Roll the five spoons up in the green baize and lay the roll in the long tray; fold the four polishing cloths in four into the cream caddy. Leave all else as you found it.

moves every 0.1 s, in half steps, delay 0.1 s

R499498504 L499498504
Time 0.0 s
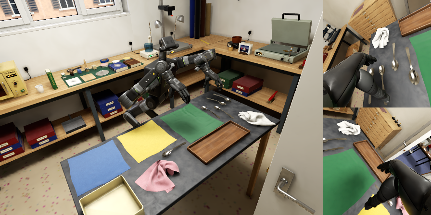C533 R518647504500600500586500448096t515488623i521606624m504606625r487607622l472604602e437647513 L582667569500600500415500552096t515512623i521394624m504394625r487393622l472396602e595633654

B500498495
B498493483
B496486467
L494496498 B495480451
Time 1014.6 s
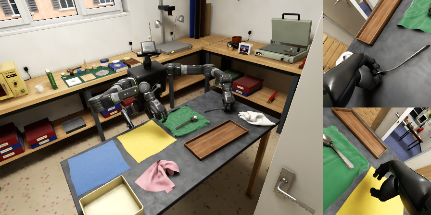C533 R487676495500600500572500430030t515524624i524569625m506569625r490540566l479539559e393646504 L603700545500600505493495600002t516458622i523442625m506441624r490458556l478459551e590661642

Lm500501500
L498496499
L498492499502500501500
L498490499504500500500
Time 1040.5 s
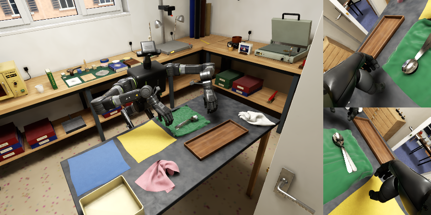C533 R495678491499600500589501454042t515519624i521573625m504577625r487578622l472577609e396649503 L565682523500600506487494599043t515481625i521423626m504422626r488423621l473419609e585649618

R528508489500466500500t500502500m500496500r500496500 L497504486496536500500t500501500i500501500m500501500r500501500l500502500e496508488
R528506489500466500500t500499500i500499500m500499500 L497502486496536500500t500501500i500501500m500501500r500501500l500503500
R528506489498466499500t500505499i500497499m500498499 L497502486497536501500t501491498i499507499m500505499l500503500
R530506490500466500500t500502500i499500500m500499500 L497502486497538501500t500499500i500501500m500501500r500501500l500499500
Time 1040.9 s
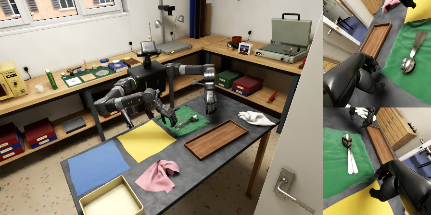C533 R501680488499600500598501479033t515522624i521569625m504570625r488570622l472572609e403651501 L564683519500600503515497599035t515478625i521429625m504428625r488429621l473426609e584652615

R528508489500466500500t500503500i500498500e539506493 L497504486497538501500t500498500i500501500m500501500r500501500l500501500
R528506489501466498500t500499501i500501501m500500501e541506494 L497504486496538500500t500492499i500504500m500502500
R528508489501466498500e540508496 L497504486496536500500t500501500i500499500m500499500
R527510491500466500500i500501500 L497504486496536500500i500499500m500501500
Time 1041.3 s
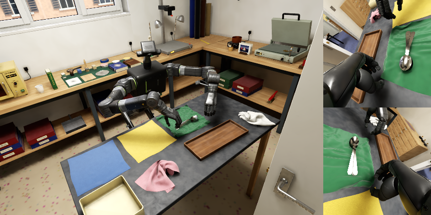C533 R507682486500600500600500502030t515524625i521568626m504569626r488570622l472572609e410652500 L564684516500600501540499592024t515471624i521433625m504430625r488430621l473427609e582655610

R526516493498468499500 L495512485497536501500
R524524494498468499500t500501500 L495520485500538500500
R523532496500468500500 L495526485500538500500
R522536498500468500500 L493532485500536500500
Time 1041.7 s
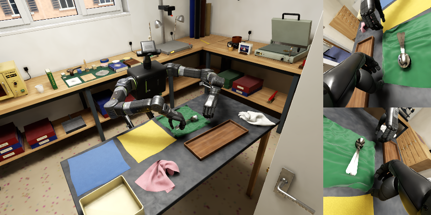C533 R511686484500600500598500522031t515524625i521569625m504570626r488570622l472572609e416655500 L563687513500600500559500581030t515475624i521431625m504431625r488430621l473428609e579657605

R520536499500472500500 L492532486500534500500
R517532500500476500500 L492530488500530500500
R512524502500480500500 L493522491498524499500
R507516503498486499500 L496516494498516499500
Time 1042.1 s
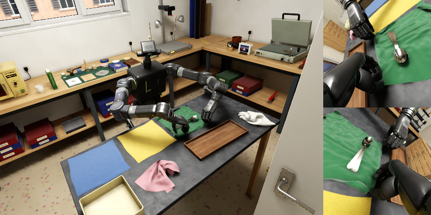C533 R515693483500600500591500540030t515525625i521569625m504570626r488570622l472572609e424659500 L562693509500600500576500565030t515476624i521431625m504431625r488430621l473428609e573660597

R504508501498492499500
L499500502500502500500
hold
hold
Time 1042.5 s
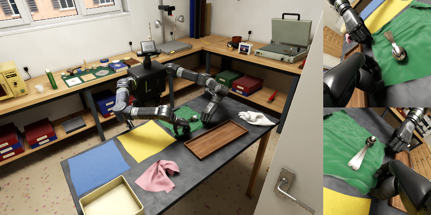C533 R517696483500600500588500547030t515525625i521569625m504570626r488570622l472572609e427660500 L562696508500600500581500559030t515476624i521431625m504431625r488430621l473428609e571660595

hold
hold
hold
R501498503
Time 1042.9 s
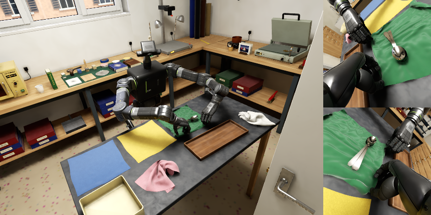C533 R516696483500600500588500547030t515525625i521569625m504570626r488570622l472572609e427660500 L562696508500600500581500559030t515476624i521431625m504431625r488430621l473428609e571660595

hold
hold
hold
hold
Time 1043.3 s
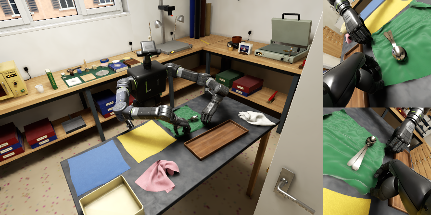C533 R517696483500600500588500547030t515525625i521569625m504570626r488570622l472572609e427660500 L562696508500600500581500559030t515476624i521431625m504431625r488430621l473428609e571660595

hold
hold
hold
hold
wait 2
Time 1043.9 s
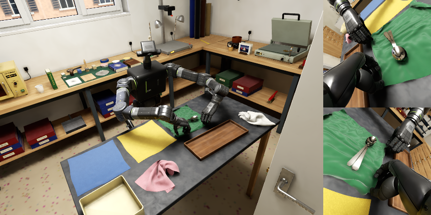C533 R517696483500600500588500547030t515525625i521569625m504570626r488570622l472572609e427660500 L562696508500600500581500559030t515476624i521431625m504431625r488430621l473428609e571660595

hold
hold
hold
hold
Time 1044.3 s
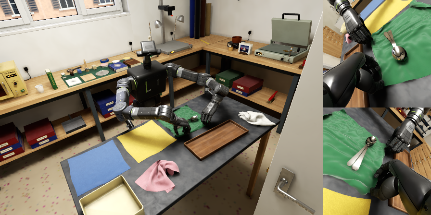C533 R517696483500600500588500547030t515525625i521569625m504570626r488570622l472572609e427660500 L562696508500600500581500559030t515476624i521431625m504431625r488430621l473428609e571660595

hold
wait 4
R500498504 L499500504
R500500504 L499502504
R502504505 L497506501
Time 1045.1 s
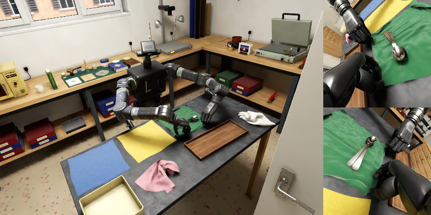C533 R517696483500600500588500547030t515525625i521569625m504570626r488570622l472572609e427660500 L562696508500600500581500559030t515476624i521431625m504431625r488430621l473428609e571660595

R504508506 L497508501
R504510506 L497510501
R504508506 L497510503
R503506503 L497506503
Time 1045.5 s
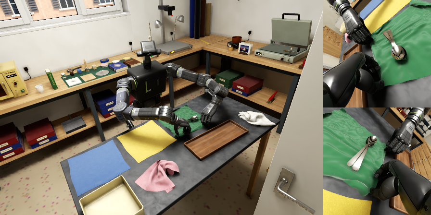C533 R517698484500600500588500547030t515525625i521569625m504570626r488570622l472572609e428661500 L561698508500600500581500559030t515476624i521431625m504431625r488430621l473428609e571661595

R503504503 L499504504
hold
hold
L499498502
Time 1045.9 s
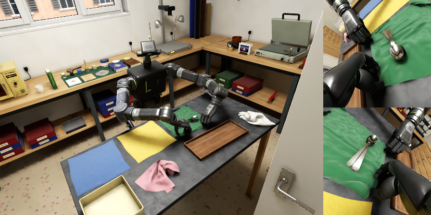C533 R518699484500600500588500547030t515525625i521569625m504569626r488570622l472572609e428662500 L561699508500600500581500559030t515476624i521431625m504431625r488430621l473428609e571662595

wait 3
R499500504 L499500502
R499502504 L499504502
R499504502
L499502504
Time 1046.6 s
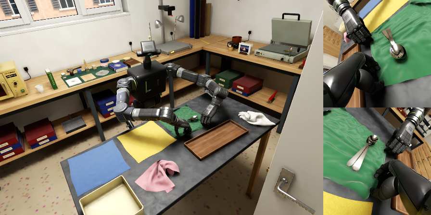C533 R518699484500600500588500547030t515525625i521569625m504569626r488570622l472572609e428662500 L561700508500600500581500559030t515476624i521431625m504431625r488430621l473428609e571663595

R499500502
hold
Rt500499499 L499500502
hold
R499500502 Lt500500501
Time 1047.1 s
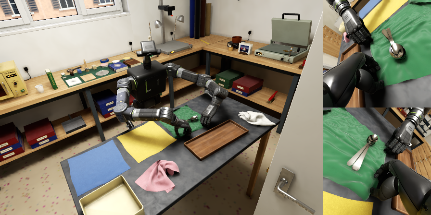C533 R518700484500600500588500547030t515525624i521569625m504569626r488570622l472572609e428662500 L561700508500600500581500559030t515476624i521431625m504431625r488430621l473428609e571663595

hold
R499502502t499500500 L499502502
hold
R499502502
Rt500499501 Lt500501500
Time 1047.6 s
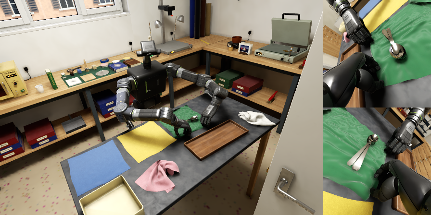C533 R518700484500600500588500547030t515524624i521569625m504569626r488570622l472572609e428662500 L561700508500600500581500559029t515475625i521431625m504431625r488430621l473428609e571663595

hold
Rm500500499
Ri500501500
hold
Rt500505500i500495500m500496500r500495500l501495500 Lt500495500i500504500m500504500r500505500l500505500
Ri500495500 L499504502
Ri500495500r500495500l500495500 Lt500495500i500504500m500505500l500505500
Rt500505500i500495500m500496500r500495500l500495500 Lt500495500i500504500m500505500r500505500l500505500
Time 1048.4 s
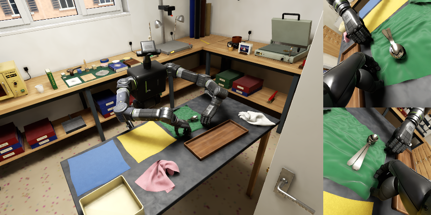C533 R518700484500600500588500547023t515528624i521565625m504566625r488566622l473568609e428662500 L561700508500600500581500559023t515472625i521433625m504434625r488434621l472432609e571663595

Rt500504500i500495500m500496500r500495500l500495500 Lt500495500i500504500m500505500r500505500l500505500
Rt500504500i500495500m500495500r500495500l500494500 Lt500495500i500505500m500505500l500506500
Rt500505500i500494500m500495500r500494500l500495500 Lt500495500i500505500m500505500r500505500l500506500
Rt500505500i500494500m500495500r500495500l500494500 Lt501495500i500505500m500505500r500505500l500506500
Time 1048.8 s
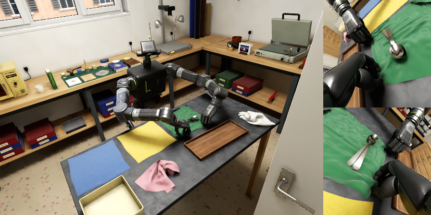C533 R518700484500600500588500547015t515532624i521560626m504562625r488560622l472562609e428662500 L561700508500600500581500559013t514467625i521437625m504440625r488439621l472438609e571663595

Rt500505500i500494500m500495500r500494500l500494500 Lt501495500i500506500m500505500r500505500l500506500
R499504502t500505500i500493500m500495500r500494500l500494500 L500504504t501495500i500506500m500505500r500505500l500506500
Rt500505500i500492499m500494500r500494500l500494500 Lt500495500i500507500m500506500r500505500l500506500
Rt500506500i500491498m500494499r500494500l500494500 L502504505t500494499i500508499m500506499r500505500l501506500
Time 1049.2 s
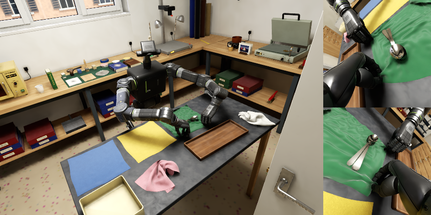C533 R518700484500600500588500547006t515536625i521556627m504558626r487554622l472556609e428662500 L561700508500600499581501559005t515462625i521440626m504444626r488445622l472445610e571663595

Rt500506500m500493499r500495500l501495500 Lt500493500i500503499m500507499r500505500
Rt500507499m500497498 Lm500502499r500505500
Rt501506499i499496499m500496498 Lt501493499
Rt502517494i498489496m500493497 Lt501491496i499508498m501505497
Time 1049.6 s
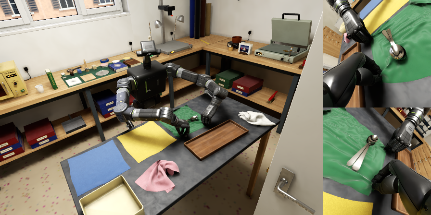C533 R518700484500600500588500547000t514539626i522551626m504556627r487547622l473549610e428662500 L561700508500600499581501559000t514459626i521443626m503445627r488451622l473450610e571663595

Rt504530486i498482492m501490495 Lt503477491i499517495m501511496
R497504501t506538480i497478490m501487494 L503504503t504466483i498523491m501515494
Rt506537480i498478489 Lt505462481i498523490m501515494
hold
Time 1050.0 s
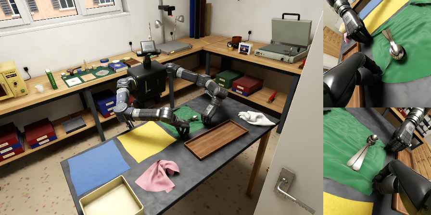C533 R518700484500600500588500547000t513542625i521551626m504553625r487547622l473549610e428663500 L561700508500600499581501559000t514455625i522446626m503448626r488453622l473450610e571663595

R497504501
Lm501513493
hold
Lt507467482i498523489
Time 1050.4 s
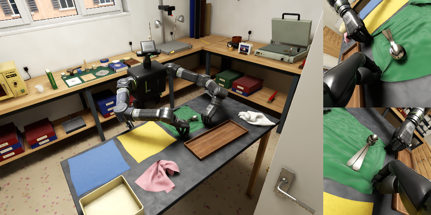C533 R518700484500600500588500547000t513542624i522551626m504553625r487547622l473549610e428663500 L561700508500600499581501559000t512453624i521445627m503448627r488453622l473450610e571663595

hold
Lt507468482i498524489m503511495
Lt506476486i498518492
hold
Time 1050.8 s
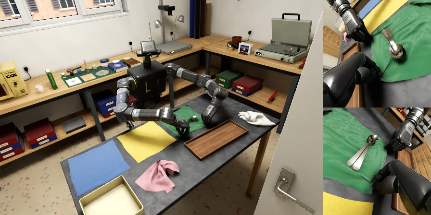C533 R518700484500600500588500547000t513542624i522551626m504553625r487547622l473549610e428663500 L561700508500600500581501559000t513443620i521451624m502453624r488453622l473450610e571663595

L499502502
Ll500501500
hold
Lt507475486i498519491m503509495
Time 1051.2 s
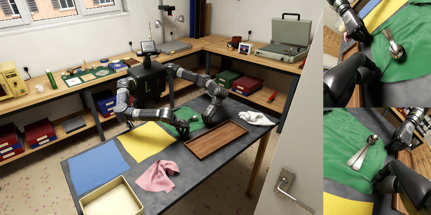C533 R518700484500600500588500547000t513542624i522551626m504553625r487547622l473549610e428663500 L561700508500600500581500559000t512444621i521451625m502453625r488453622l473451610e571663595

hold
hold
hold
hold
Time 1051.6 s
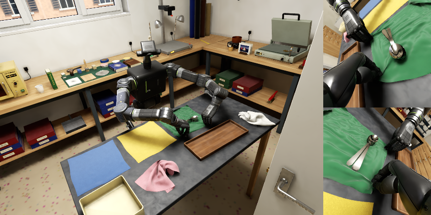C533 R518700484500600500588500547000t513542624i522551626m504553625r487547622l473549610e428663500 L561700508500600500581500559000t512444621i521450625m502453625r488453622l473451610e571663595

hold
hold
hold
hold
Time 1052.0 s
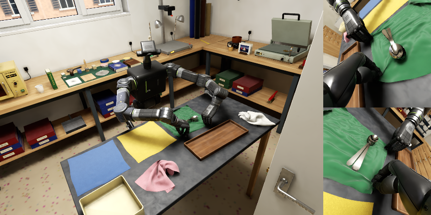C533 R518700484500600500588500547000t513542624i522551626m504553625r487547622l473549610e428663500 L561700508500600500581500559000t512443621i521450625m502453625r488453622l473451610e571663595

hold
hold
hold
hold
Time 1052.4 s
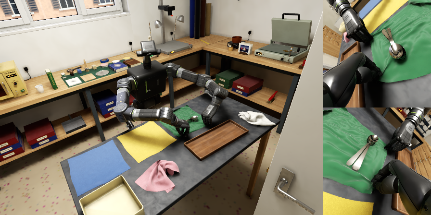C533 R518700484500600500588500547000t513542624i522551626m504553625r487547622l473549610e428663500 L561700508500600500581500559000t512443621i521450625m502453625r488453622l473451610e571663595

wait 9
R497502501 L499500502
R497500501 L499496504
R497494503 L496490505
R496488505 L496482505i497520490
R495482507 L495474507
R495478507 L495468509
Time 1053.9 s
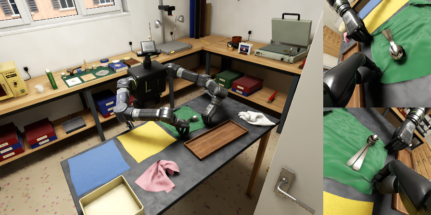C533 R518699484500600500588500547000t513543624i522550626m504553625r487547622l473549610e428662500 L561699508500600500581500559000t513443621i522450626m502453625r488453622l473451610e572663595

R495478509 L493468512
R495478509 L491470512502502501500
R494478511 L490470515
R491478514502500501500 L487470518t502514504i499498501m501496501r500496500l500496500
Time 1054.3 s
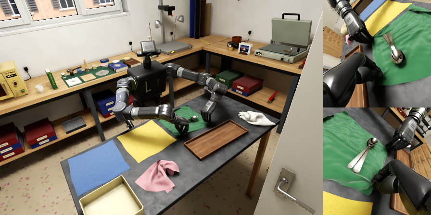C533 R517696486500600500588500547000t513543624i522550626m504553625r487547622l473549610e427661500 L560693510500600500581500559000t513443621i522451625m503454625r488453622l473451610e573660596

R490478515 L485470522
R489478517 L485470524
R489480519 L483472523t501512503i499501499
R486482520 L482474525t500512503i500501500
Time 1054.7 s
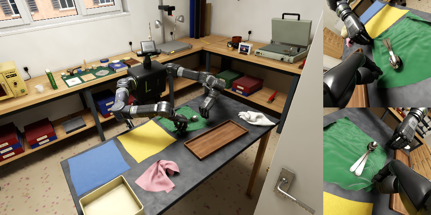C533 R515692488500600500588500547000t513543624i522550626m504553625r487547622l473549610e425659500 L557687514500600500581500558000t514446621i522448626m503453625r488449622l473448610e575659599

R486484520 L481480529m500497501
R483486522 L480484531t499511503
R483490523 L479490533t499511502i501499500e516498525
R482492525 L477494532500500500500t498511502
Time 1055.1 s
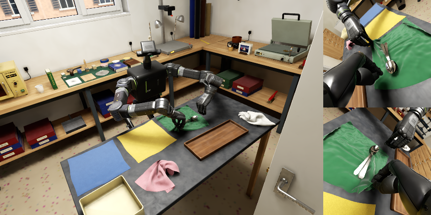C533 R513689492499600500588500547000t513543624i522550626m504553625r487547622l473549610e421659500 L554683519500600500581500558000t514447620i523450626m504453624r488449622l473448610e578659603

R482494525 L477498532t498510502m499496502
R482498525 L480502531t497507502i501498501m499496502
R482504525e478498500 L481508529t497506501i502497501
R483508523 L483512528t497507501
